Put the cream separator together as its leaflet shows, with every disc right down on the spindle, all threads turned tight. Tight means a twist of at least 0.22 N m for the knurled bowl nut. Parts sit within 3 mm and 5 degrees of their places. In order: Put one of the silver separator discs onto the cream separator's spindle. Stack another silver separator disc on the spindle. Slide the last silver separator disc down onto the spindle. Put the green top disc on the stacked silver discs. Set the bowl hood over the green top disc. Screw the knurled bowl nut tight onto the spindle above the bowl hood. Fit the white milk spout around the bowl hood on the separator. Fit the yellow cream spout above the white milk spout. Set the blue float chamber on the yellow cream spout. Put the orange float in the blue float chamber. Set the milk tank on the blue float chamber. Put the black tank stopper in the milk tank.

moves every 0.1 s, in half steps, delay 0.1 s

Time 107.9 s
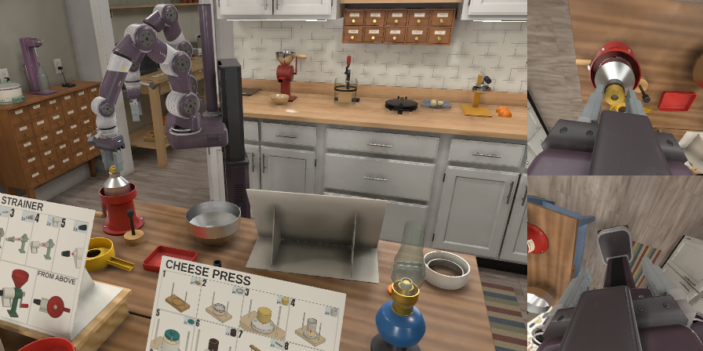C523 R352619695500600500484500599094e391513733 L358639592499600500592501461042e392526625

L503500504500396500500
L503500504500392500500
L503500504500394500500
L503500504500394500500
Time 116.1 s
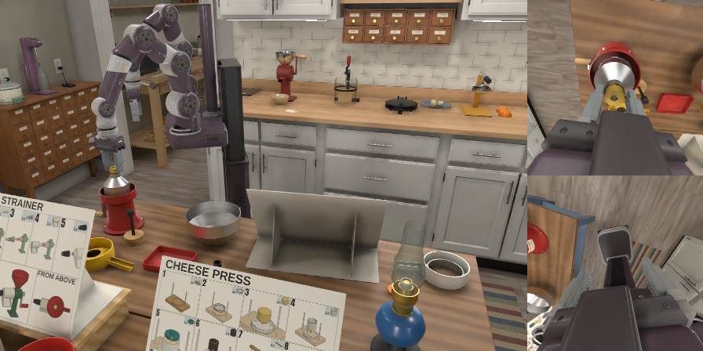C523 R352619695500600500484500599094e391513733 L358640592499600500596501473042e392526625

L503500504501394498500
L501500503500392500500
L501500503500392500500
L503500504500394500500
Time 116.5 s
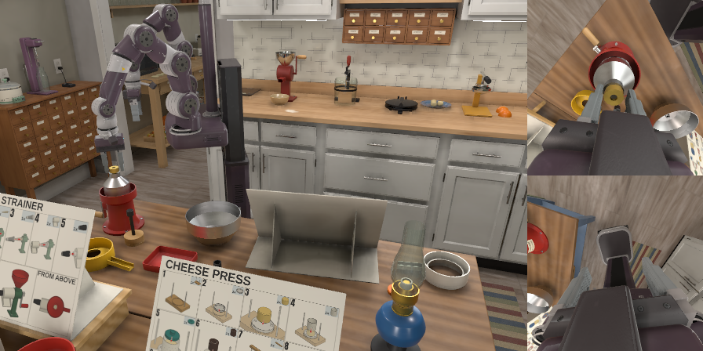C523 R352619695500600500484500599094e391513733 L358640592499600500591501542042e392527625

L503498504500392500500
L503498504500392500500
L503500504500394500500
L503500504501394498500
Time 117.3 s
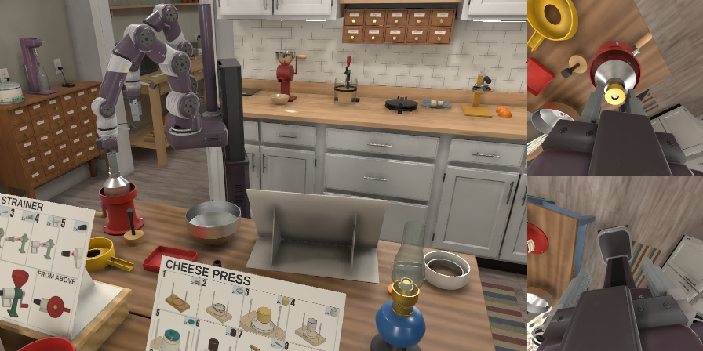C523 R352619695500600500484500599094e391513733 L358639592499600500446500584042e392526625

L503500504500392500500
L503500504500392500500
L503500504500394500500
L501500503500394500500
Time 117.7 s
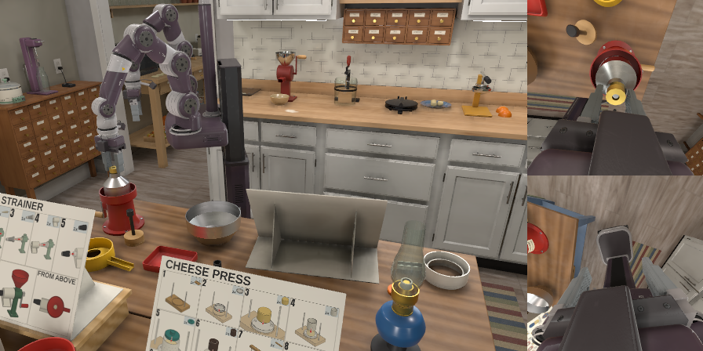C523 R352619695500600500484500599094e391513733 L358639592499600500404499529042e392526625

L501500503500394500500
L503500504500392500500
L503500504500394500500
L502500505500394500500
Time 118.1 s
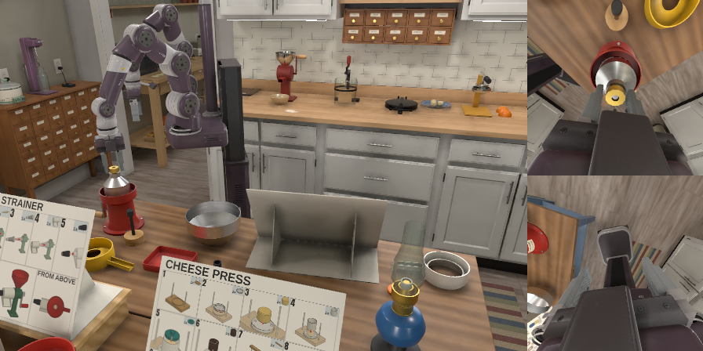C523 R352619695500600500484500599094e391513733 L358640592499600500413500451042e392526625

L502500505500392500500
L503498504500392500500
L503498504500396500500
L503500504500430500500
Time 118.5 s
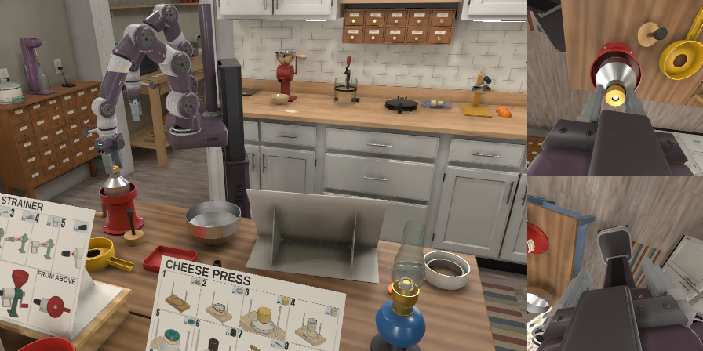C523 R352619695500600500484500599094e391513733 L358639592499600500475500403042e392526625

hold
L501500503498496499500
L501500503498500499460
L503500504500500500460
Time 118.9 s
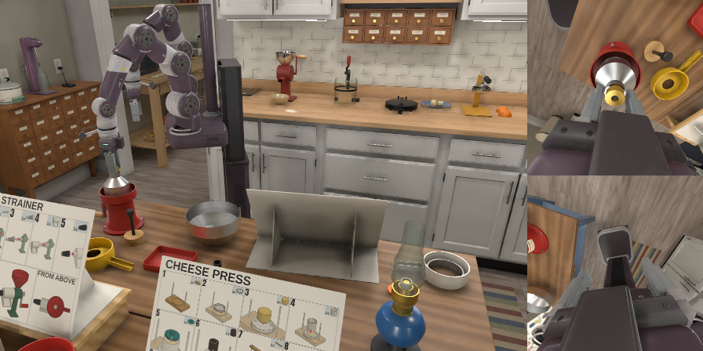C523 R352619695500600500484500599094e391513733 L358639592499600500506500400042e392526625

L503500504500500500468
hold
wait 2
L503500504500516500500
L503500504500536500500
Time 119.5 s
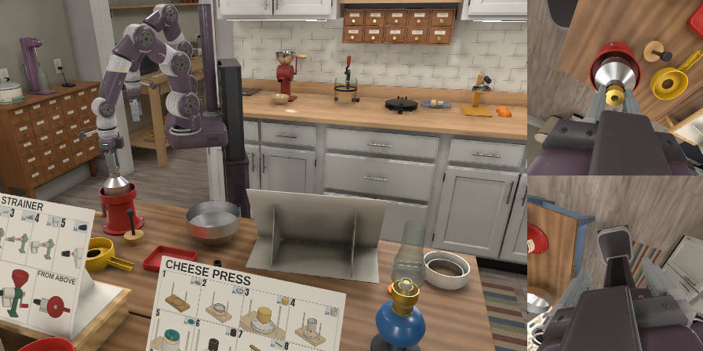C523 R352619695500600500484500599094e391513733 L358639592500600500506500400032e392526625

L503502504500568500500
L503502504499596502500
L502500505499608502500
L504500506500610500500
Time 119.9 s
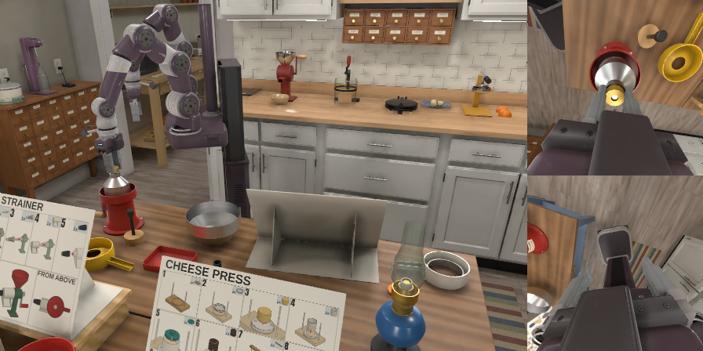C523 R352619695500600500484500599094e391513733 L358640592499600500451499413032e392526625

L504500506500610500500
L504500506500610500500
L504500506500610500500
L504500506499610502500
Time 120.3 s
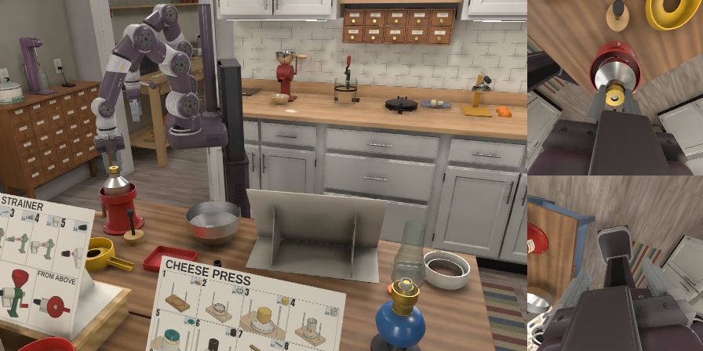C523 R352619695500600500484500599094e391513733 L358640592500600500406499467032e392526625

L505500507499610502500
L505500507500610500500
L505500507500612500500
L505500507500610500500
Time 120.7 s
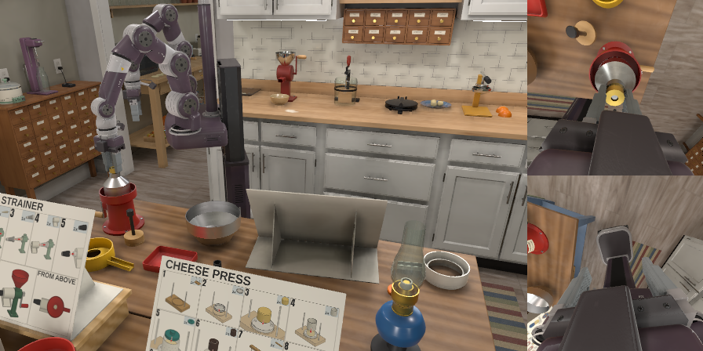C523 R352619695500600500484500599094e391513733 L358640592499600500412500547032e392526625

L506500505500610500500
L506500505500610500500
L506500505500610500500
L506500505500610500500
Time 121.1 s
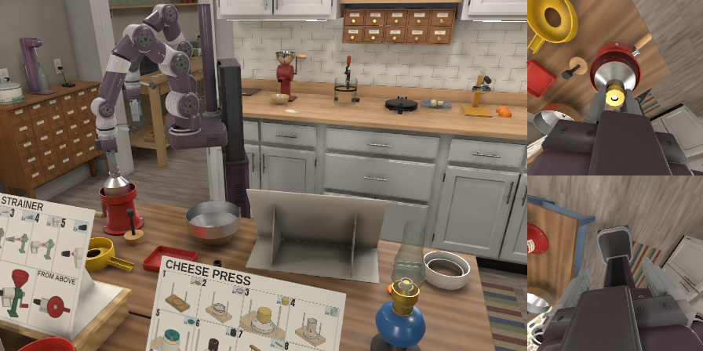C523 R352619695500600500484500599094e392513733 L357640592499600500476500597032e391526625

L506500505500608500500
L507500503500610500500
L507500503500610500500
L507500503500610500500
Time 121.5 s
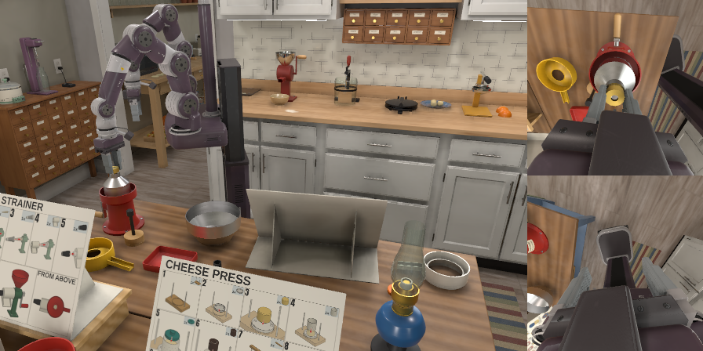C523 R352619695500600500484500599094e391513733 L357640592499600500555501584032e391527625

L507498503500608500500
L505498503499610502500
L505498503499610502500
L505498503499606502500
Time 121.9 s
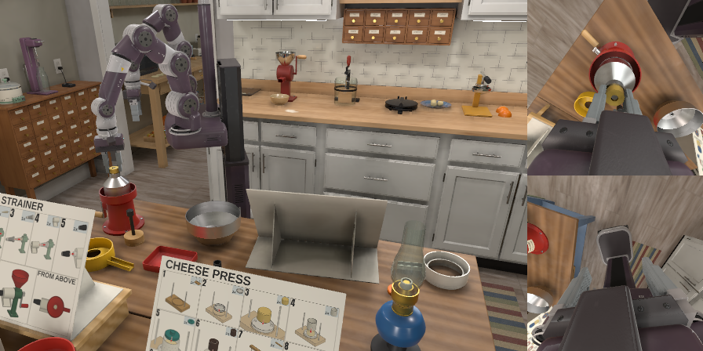C523 R352619695500600500484500599094e391513733 L358640592499600500599501517032e392527625

L505500503499580502500
L505500503499550502500
L504500502499524502500
hold
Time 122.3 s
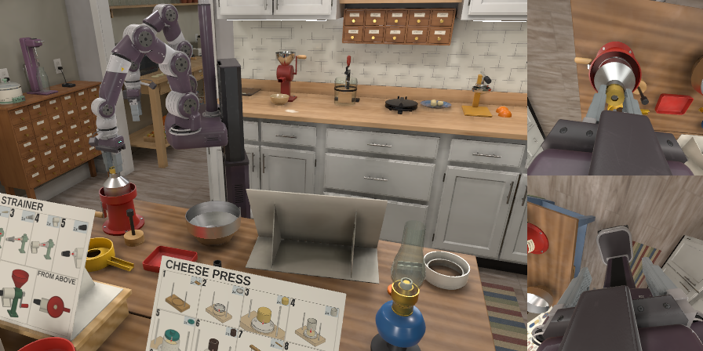C523 R352619695500600500484500599094e391513733 L358640592500600500590500456032e391527625

hold
L503500504500500500500
hold
hold
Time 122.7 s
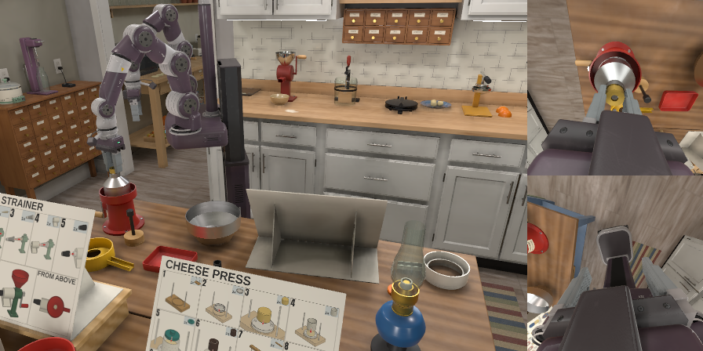C523 R352619695500600500484500599094e391513733 L358640592500600500589500454032e391527625

hold
L503500504500500500510
hold
hold
hold
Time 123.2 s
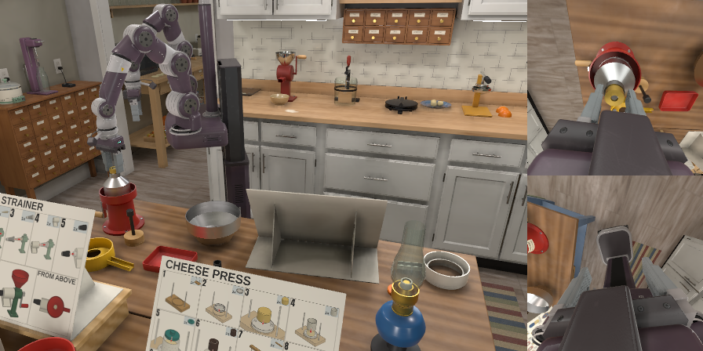C523 R352619695500600500484500599094e391513733 L358640592500600500589500454042e391527625

L503500504500496500500
L503500504499464502500
L504500502499422502500
L504498502500400500500
L503498504500398500500
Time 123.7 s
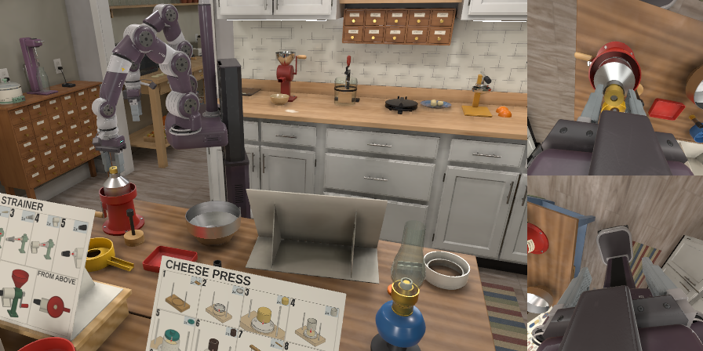C523 R352619695500600500484500599094e391513733 L358640592499600500598501482042e392527625

L501500503500396500500
L501500503500396500500
L503500504501396498500
L503500504501396498500
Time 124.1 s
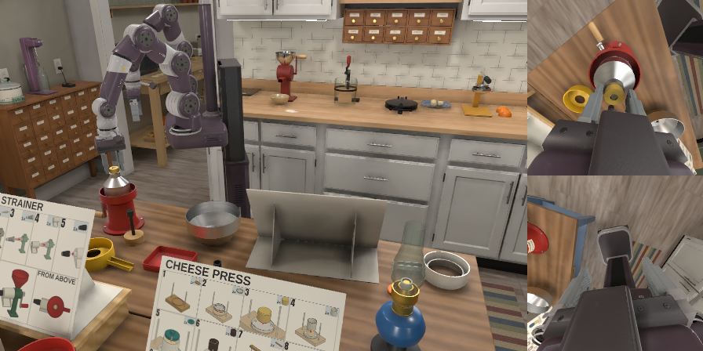C523 R352619695500600500484500599094e391513733 L358640592499600500583501556042e392527625

L503500504500396500500
L503500504500396500500
L503500504500396500500
L501500503500396500500
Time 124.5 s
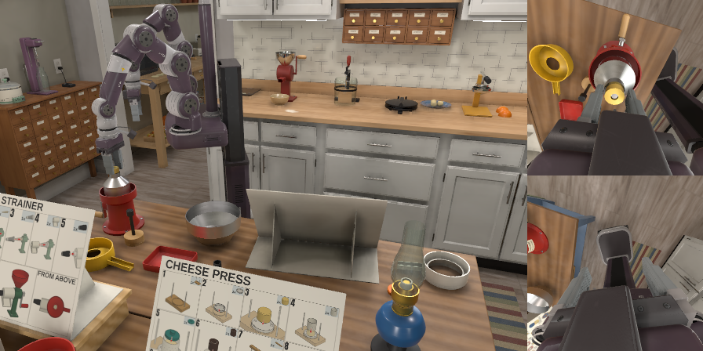C523 R352619695500600500484500599094e391513733 L358640592499600500519500598042e391527625

L500500504500396500500
L502500505500396500500
L503500504500396500500
L503498504500396500500
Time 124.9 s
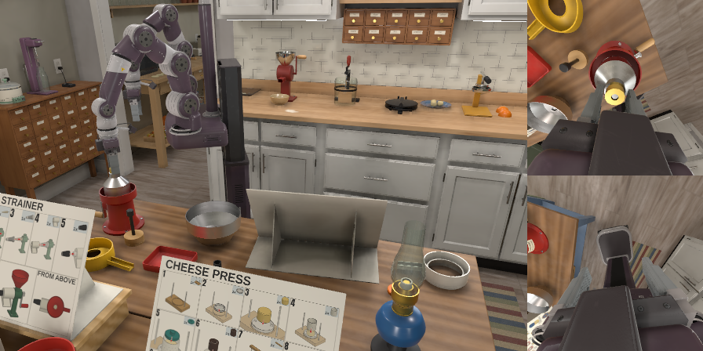C523 R352619695500600500484500599094e391513733 L358640592499600500444500583042e391527625

L503498504500396500500
L503500504500396500500
L503500504500396500500
L501500503500396500500
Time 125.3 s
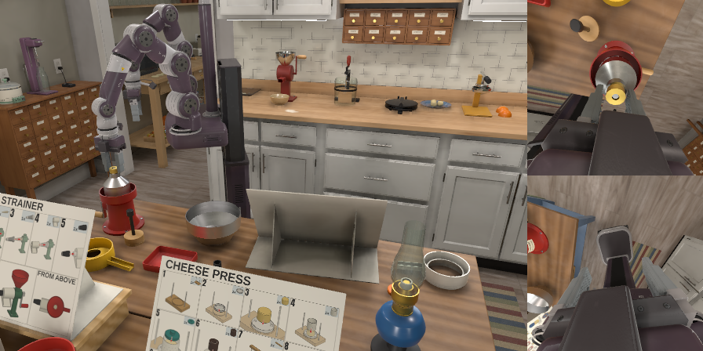C523 R352619695500600500484500599094e391513733 L358640592500600500402500519042e391526625

L501500503500396500500
L503500504500396500500
L503500504500396500500
L503500504500398500500
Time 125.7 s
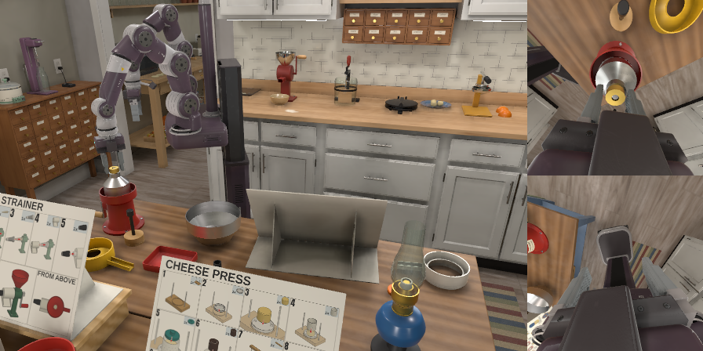C523 R352619695500600500484500599094e391513733 L358640592500600500417500444042e391527624

L503500504499432502500
L503500504499472502500
hold
L501500503500502500460
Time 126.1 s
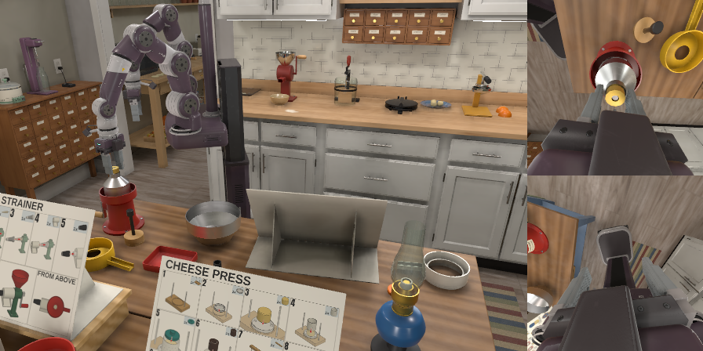C523 R352619695500600500484500599094e391513733 L358640592499600500455500411042e392526624

L501500503500502500460
L503498504500500500460
hold
L503500504
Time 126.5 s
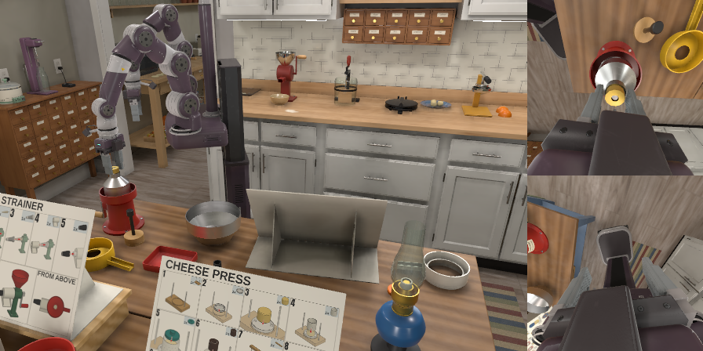C523 R352619695500600500484500599094e391513733 L358640592499600500455500411042e392527624

L504500506500500500490
L504500506500500500490
L502500505500500500490
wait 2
L502500505500516500500
L504502506500536500500
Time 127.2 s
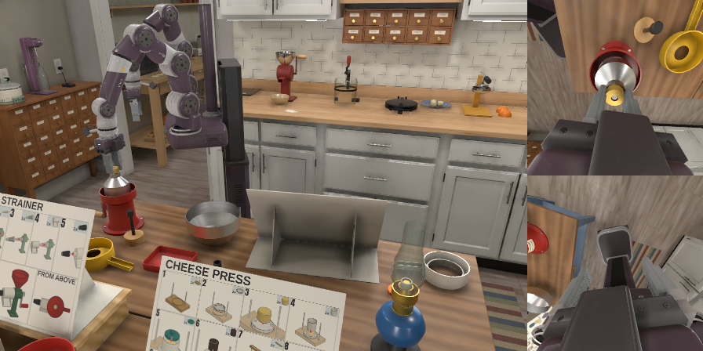C523 R352619695500600500484500599094e391513733 L358640592499600500454499411032e392526624

L504502506500562500500
L504502506500584500500
L504502506498596499500
L504502506498598499500
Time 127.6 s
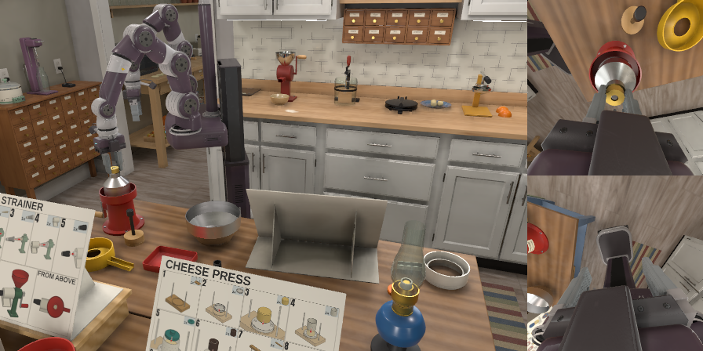C523 R352619695500600500484500599094e391513733 L358640592499600500417499445032e391526624

L504500506500598500500
L504500506500598500500
L505500507500598500500
L505500507499598502500
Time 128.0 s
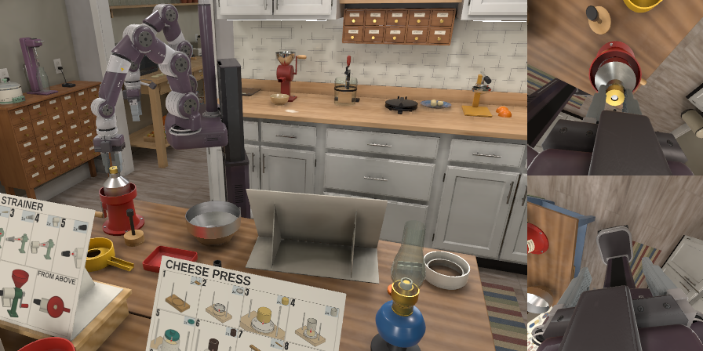C523 R352619695500600500484500599094e391513733 L358640592499600500400499505032e391527624

L505500507499596502500
L505500507500596500500
L505500507500598500500
L506500505500596500500
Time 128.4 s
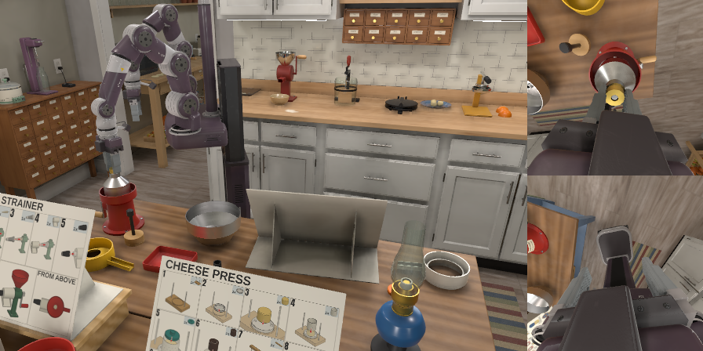C523 R352619695500600500484500599094e392513733 L357640592499600500428500570032e391526625

L506500505500596500500
L506500505500592500500
L506500505500574500500
L506500505500550500500
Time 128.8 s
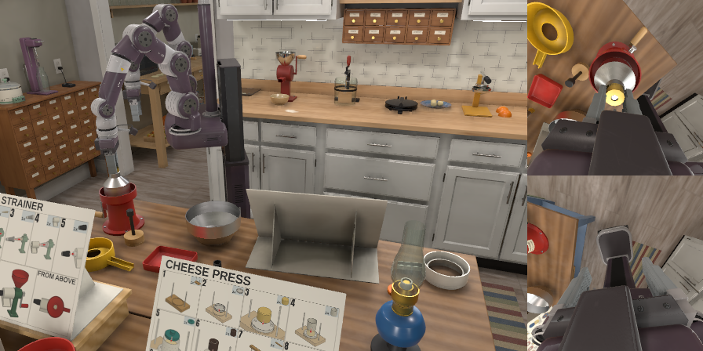C523 R352619695500600500484500599094e391513733 L357640592499600500498500600032e391527624

L507500503500532500500
L507500503500522500500
L507500503500518500500
L507500503500516500500
